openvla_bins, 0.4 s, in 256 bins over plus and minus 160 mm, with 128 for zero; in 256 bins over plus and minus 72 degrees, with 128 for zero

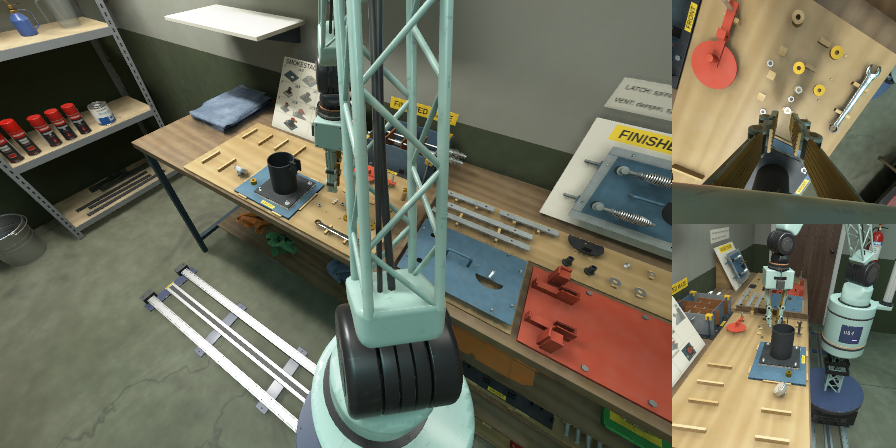R -8 -136 913, -1 66 75, -24 73 -64, 25. Base. Camera 678, 0 -67 -74

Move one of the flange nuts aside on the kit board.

158 151 125 128 152 155 36 128 128 128
